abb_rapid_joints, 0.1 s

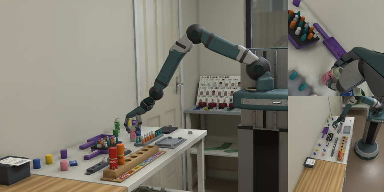R joints 75 53 97 -11 0, 235 -605 57, 2 -7 -100, 26 -96 7, 23, tips 15 28 124, 21 67 125, 4 66 125. Torso joints 736. Base. Camera 1925 463 487, -86 -50 -12, -50 86 -4
MoveAbsJ [75.2,52.7,97.4,-11.3,-0.3], vmax, fine, tool0;
g_MoveTo 23.3;
Set_thumb [15.1,27.8,123.8];
Set_index [21.0,66.6,125.2];
Set_middle [4.3,65.6,125.0];
Set_torso [736.0];
Set_base [0.0,0.0,0.0];

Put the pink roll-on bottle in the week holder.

MoveAbsJ [75.2,52.0,97.9,-11.1,-0.3], vmax, fine, tool0;
g_MoveTo 7.4;
Set_thumb [18.1,54.7,113.8];
Set_index [20.0,49.1,119.2];
Set_middle [4.3,57.1,122.0];
